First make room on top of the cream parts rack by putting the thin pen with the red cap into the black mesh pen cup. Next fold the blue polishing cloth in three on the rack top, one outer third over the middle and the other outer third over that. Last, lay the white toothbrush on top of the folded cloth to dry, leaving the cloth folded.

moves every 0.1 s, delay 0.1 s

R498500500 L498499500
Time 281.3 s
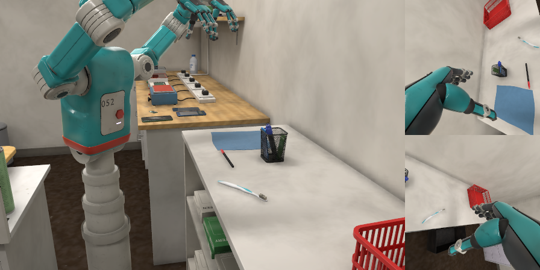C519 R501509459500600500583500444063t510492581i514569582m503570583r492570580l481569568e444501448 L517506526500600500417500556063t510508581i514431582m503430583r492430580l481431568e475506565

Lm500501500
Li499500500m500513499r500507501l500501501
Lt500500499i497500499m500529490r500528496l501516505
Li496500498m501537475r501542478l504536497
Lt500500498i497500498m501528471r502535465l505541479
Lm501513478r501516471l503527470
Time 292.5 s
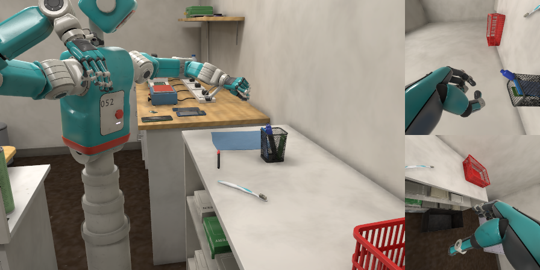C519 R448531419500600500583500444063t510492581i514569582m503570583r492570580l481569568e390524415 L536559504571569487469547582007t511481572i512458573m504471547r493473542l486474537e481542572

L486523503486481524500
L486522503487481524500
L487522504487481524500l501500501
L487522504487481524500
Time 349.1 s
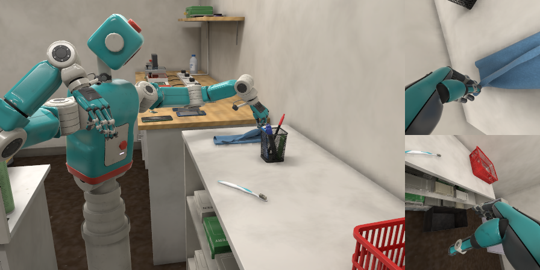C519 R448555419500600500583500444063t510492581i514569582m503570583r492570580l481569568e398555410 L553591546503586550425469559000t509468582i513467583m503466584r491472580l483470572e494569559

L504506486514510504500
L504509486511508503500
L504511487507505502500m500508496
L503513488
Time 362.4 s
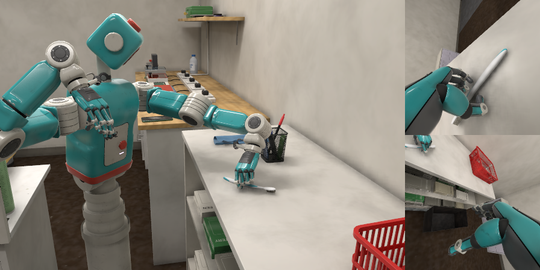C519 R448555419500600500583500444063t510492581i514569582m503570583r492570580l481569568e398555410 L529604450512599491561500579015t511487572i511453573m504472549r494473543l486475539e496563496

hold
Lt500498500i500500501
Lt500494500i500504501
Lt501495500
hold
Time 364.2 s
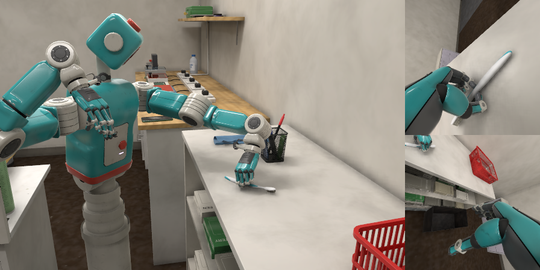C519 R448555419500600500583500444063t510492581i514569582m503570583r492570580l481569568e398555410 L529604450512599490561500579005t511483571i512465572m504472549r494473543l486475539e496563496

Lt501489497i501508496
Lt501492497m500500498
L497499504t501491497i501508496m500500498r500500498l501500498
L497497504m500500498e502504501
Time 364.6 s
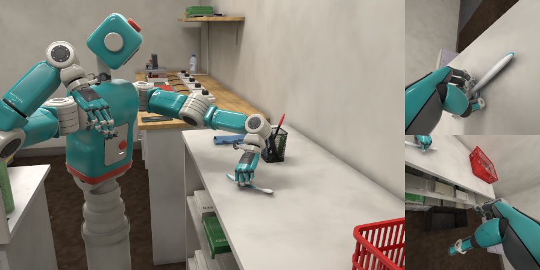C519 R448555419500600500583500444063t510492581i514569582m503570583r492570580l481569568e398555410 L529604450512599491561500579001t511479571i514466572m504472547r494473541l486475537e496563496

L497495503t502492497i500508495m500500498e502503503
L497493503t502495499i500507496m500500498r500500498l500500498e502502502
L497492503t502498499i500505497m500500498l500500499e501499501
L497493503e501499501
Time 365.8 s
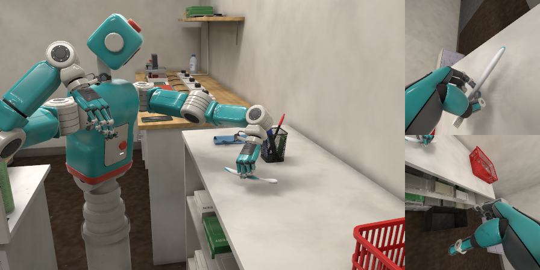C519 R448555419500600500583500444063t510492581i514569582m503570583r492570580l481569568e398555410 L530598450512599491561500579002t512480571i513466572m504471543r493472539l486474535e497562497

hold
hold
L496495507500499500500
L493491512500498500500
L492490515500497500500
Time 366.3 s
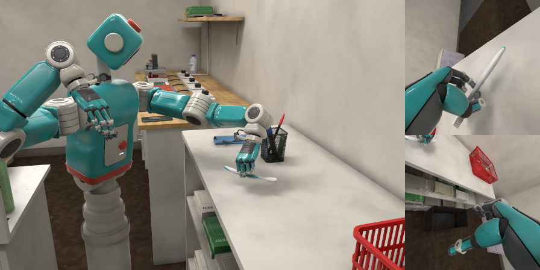C519 R448555419500600500583500444063t510492581i514569582m503570583r492570580l481569568e398555410 L529596452512599491560500580002t512480571i513466572m504471543r493472539l486474535e500567503

L491490516500496500500
L488491524500493500500
L486492534499489500500e506519545
L483493541499486500500i501505497m500500501
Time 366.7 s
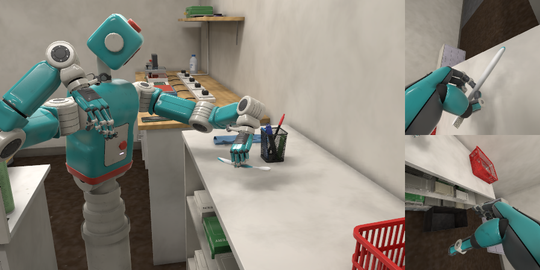C519 R448555419500600501583500444063t510492581i514569582m503570583r492570580l481569568e398555410 L526593459513599492553500585002t512480571i513466572m504471543r493472539l486474535e502573513

L481492544500485500500t500495499l500499500
L481492545500485500500t500494499i501506496m500500499r500500499
L483492545500484500500t500493498i501507495l500499499
L486493546500484500500t501492497i501508494r500499499
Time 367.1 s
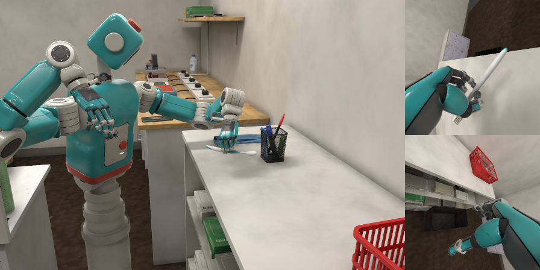C519 R448555419500600500583500444063t510492581i514569582m503570583r492570580l481569568e398555410 L519590478514599495533500595002t511480572i513466572m504471543r493472538l486473535e501579535

L491495547500485500500t501491497i501509494m500500499r500499499
L498497548500486500500t502491497
L503498549500486500500t501494498i501507495r500500499
L506499543500489500500t501497500i500505497e473452543
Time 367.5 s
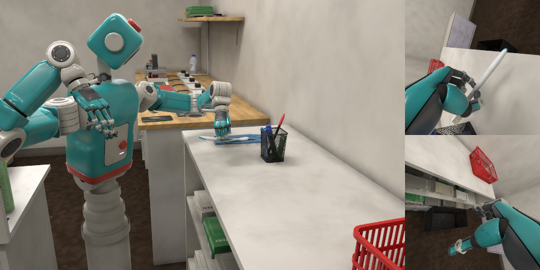C519 R448555419500600500583500444063t510492581i514569582m503570583r492570580l481569568e398555410 L516589498515599498511500599001t511479572i513466572m504470542r493471537l486473534e494575557

L506500534501492500500t501498500m500500501r500501500
L507501529501493500500t501497499r500500501
L509500531500492500500l500500501
L511500539500490500500i501504497m500500501r500500501
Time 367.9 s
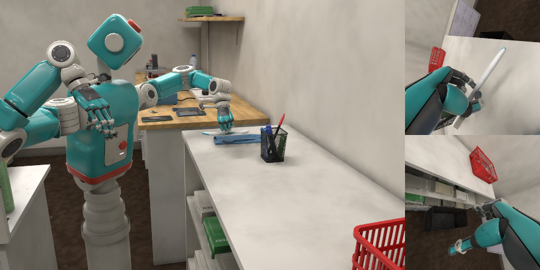C519 R448555419500600500583500444063t510492581i514569582m503570583r492570580l481569568e398555410 L519589512515599500498500600003t512481572i512466573m504471542r493472538l486472534e483551570

L514503543500490500500
L517506540500492500500
L519509534500495500500
L521513528501497500500
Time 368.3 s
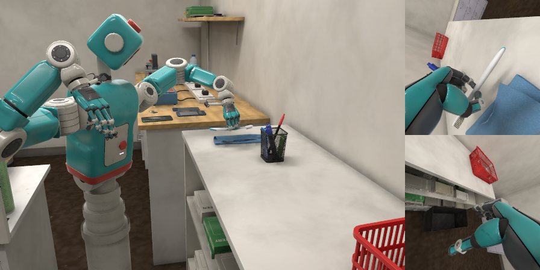C519 R448555419500600500583500444063t510492581i514569582m503570583r492570580l481569568e398555410 L528591530514599502485501599003t512481572i513466572m504471543r493472538l486473535e477546573

L521515523
L517517517
L511516512
L505515506
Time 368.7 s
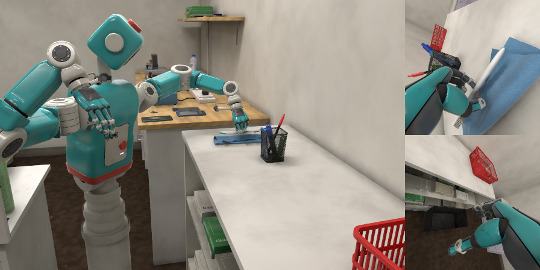C519 R448555419500600500583500444063t510492581i514569582m503570583r492570580l481569568e398555410 L535597538514599503484500599003t512481572i513466572m504471543r493472538l486473535e480551572

L501511502500500499500t500498499i500503498
L499506500t500499500i500501500
L498501500t500502500i500498500
Lt500504500i500496500
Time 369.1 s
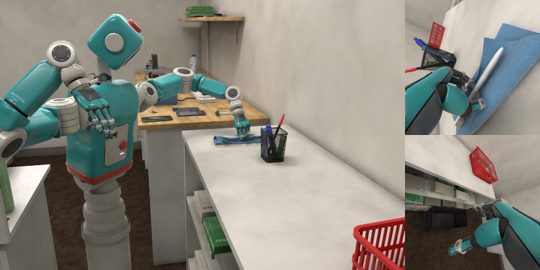C519 R448555419500600500583500444063t510492581i514569582m503570583r492570580l481569568e398555410 L536602539515599502484500599003t511481572i512465573m504471543r493472538l486473535e482554571

Lt499507500i499490500m500500501r500500501l500500501
Lt499507500i498488500m500501503r500500502l500501502
Lt499502500m500500504
Lm500500504r500501503
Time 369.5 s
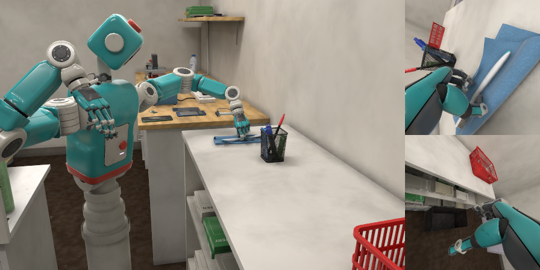C519 R448555419500600500583500444063t510492581i514569582m503570583r492570580l481569568e398555410 L536601539515599503484500599015t511488572i511455573m504471545r493472540l485473536e482554571

Lt500498500m500500503l501501502
Lr500501502
hold
Lr500500501l500500501
Lr500500501
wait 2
L499499498
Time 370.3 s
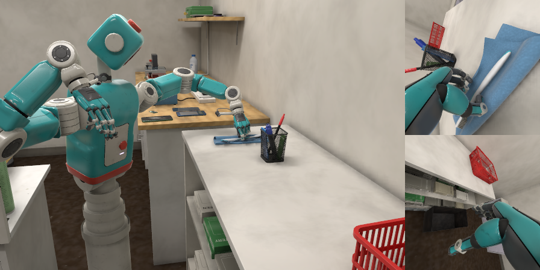C519 R448555419500600500583500444063t510492581i514569582m503570583r492570580l481569568e398555410 L536601539515599503484500599015t511486572i511452572m504471549r493473543l486474539e482554571

hold
hold
hold
L498490500
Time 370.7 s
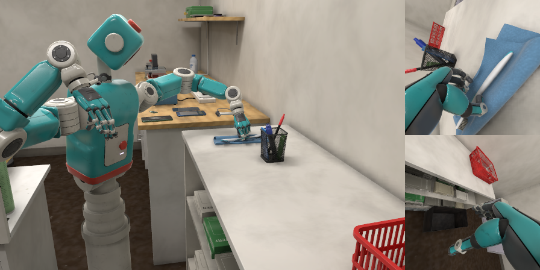C519 R448555419500600500583500444063t510492581i514569582m503570583r492570580l481569568e398555410 L536601538515599503484500599015t511486572i511452572m504471549r493473543l486474539e482554571

L498478500
L493466503
L487457506
L477456512
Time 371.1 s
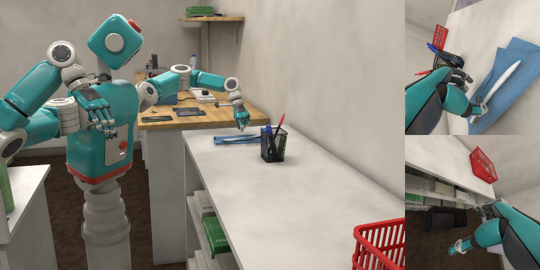C519 R448555419500600500583500444063t510492581i514569582m503570583r492570580l481569568e398555410 L535591539515599503484500599015t511486572i511452572m504471549r493473543l486474539e480551572

L469461516
L470470515
L478478511
L488488506
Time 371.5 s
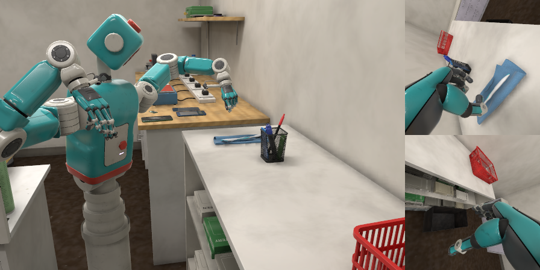C519 R448555419500600500583500444063t510492581i514569582m503570583r492570580l481569568e398555410 L524576544515599503484500599015t511486572i511452572m504471549r493473543l486474539e468541575

hold
L499499501
hold
hold
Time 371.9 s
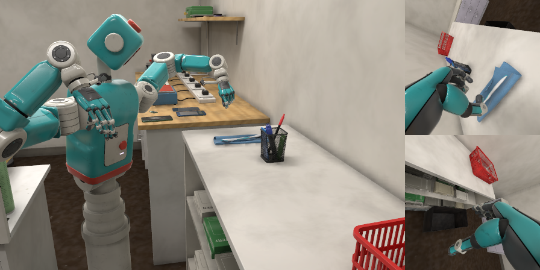C519 R448555419500600500583500444063t510492581i514569582m503570583r492570580l481569568e399555410 L522574545515599503484500599015t511486572i511452572m504471549r493473543l486474539e466540575

hold
hold
hold
hold
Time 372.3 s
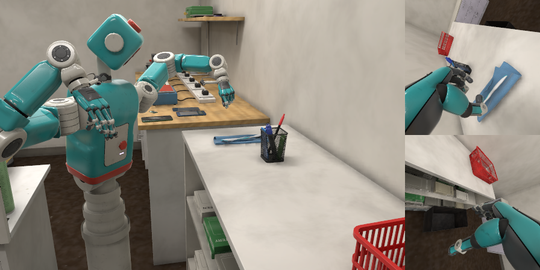C519 R448555419500600500583500444063t510492581i514569582m503570583r492570580l481569568e398555410 L522574546515599503484500599015t511486572i511452572m504471549r493473543l486474539e466540575

hold
hold
hold
hold
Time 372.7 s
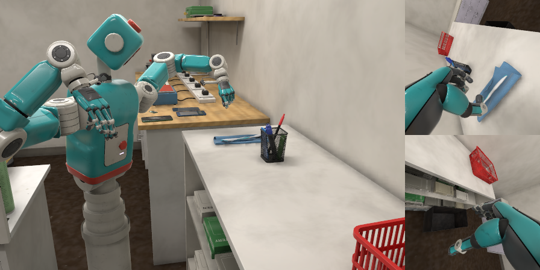C519 R448555419500600500583500444063t510492581i514569582m503570583r492570580l481569568e398555410 L522574546515599503484500599015t511486572i511452572m504471549r493473543l486474539e466540575

done
